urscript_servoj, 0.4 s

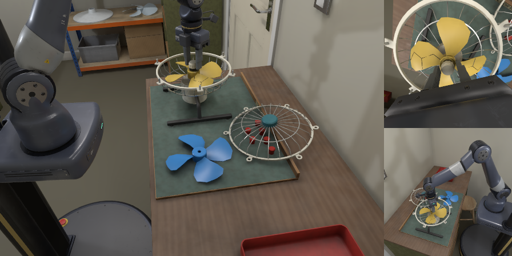R joints -34 41 76 0 63 167, 477 280 1000, 0 0 -100, 72 -69 0, 40. Torso joints 553. Base. Camera 474 -633 1465, -1 77 -64, 100 -2 -4
servoj([-0.5873, 0.7112, 1.3319, 0.0047, 1.0960, 2.9214])
rq_move(162)
set_torso([0.553])
set_base([0.000, 0.000, 0.0000])

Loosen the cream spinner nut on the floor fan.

servoj([-0.5881, 0.7110, 1.3293, 0.0040, 1.0994, 2.9311])
rq_move(255)
